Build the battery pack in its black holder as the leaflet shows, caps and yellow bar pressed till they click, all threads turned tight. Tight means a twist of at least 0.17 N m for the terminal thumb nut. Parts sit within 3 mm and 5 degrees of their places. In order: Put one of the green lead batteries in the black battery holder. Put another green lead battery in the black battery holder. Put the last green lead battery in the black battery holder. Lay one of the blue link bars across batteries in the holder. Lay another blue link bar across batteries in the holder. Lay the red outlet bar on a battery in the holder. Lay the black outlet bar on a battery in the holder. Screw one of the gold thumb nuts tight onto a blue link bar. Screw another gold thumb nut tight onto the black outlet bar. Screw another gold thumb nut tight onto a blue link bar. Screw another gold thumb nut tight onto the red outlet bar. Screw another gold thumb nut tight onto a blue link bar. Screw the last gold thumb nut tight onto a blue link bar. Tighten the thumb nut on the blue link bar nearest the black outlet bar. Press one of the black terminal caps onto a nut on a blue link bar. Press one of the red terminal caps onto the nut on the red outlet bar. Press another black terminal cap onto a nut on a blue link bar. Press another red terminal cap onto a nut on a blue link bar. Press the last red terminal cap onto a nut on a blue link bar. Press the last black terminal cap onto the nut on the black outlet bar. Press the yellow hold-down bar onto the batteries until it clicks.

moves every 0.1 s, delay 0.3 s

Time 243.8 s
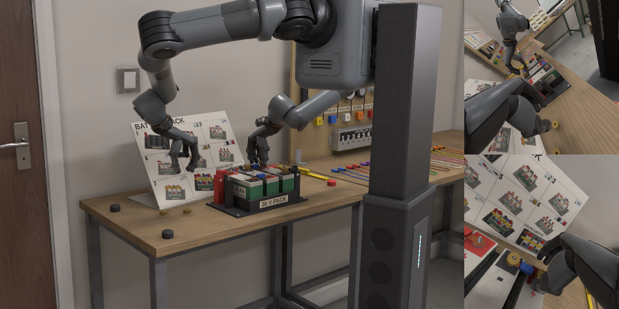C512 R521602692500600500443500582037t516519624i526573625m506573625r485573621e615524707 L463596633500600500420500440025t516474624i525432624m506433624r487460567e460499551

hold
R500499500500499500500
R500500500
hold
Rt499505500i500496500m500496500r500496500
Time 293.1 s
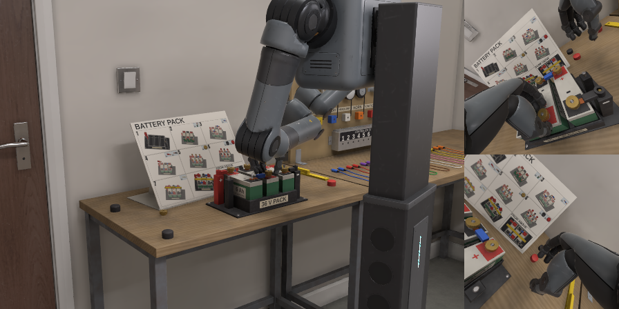C512 R540596714500600499421501561045t517516623i526578624m506577625r485577621e635499707 L529604660500600499576500435035t517479624i526427625m506427624r485427621e515559560

L502500502492501508500t500496500i500504500r500504500
L501500501494500505500t500496500i500504500m500505500r500504500
L501500500496500502500t500501500i500505500m500505500r500504500e499498508
L500500500499501501500i500505500m500505500r500504500
Lt500498500i500501500m500500499r501506500
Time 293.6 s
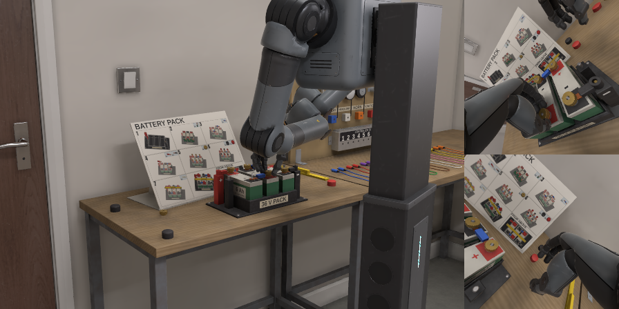C512 R540596714500600499421501561045t517516623i526578624m506577625r485577621e635499707 L529604660483597481575500434022t516473624i525434625m506435624r486434621e518559570

Lt502482495i499507497m500503498
L500500499500501500500t504468488i499515494m500507496
Lt505460481i498521491m500511495
L499499500500503500500t505463482
L499499500500507500500t506463483i498522491m500512496r500501500
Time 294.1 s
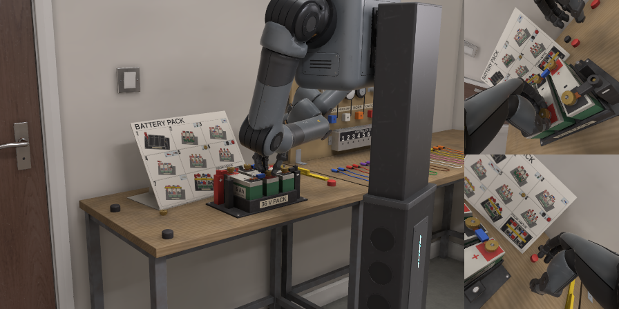C512 R540596714500600499421501561045t517516623i526578624m506577625r485577621e635499707 L529605660481596479574500433016t516471623i525438624m506438624r486441621e517558572

L500499500500515500500
L500499500500522500500
L500500500500527500500i498523490m500511495
L500500501500529500500
L500500501499529500500e467487489
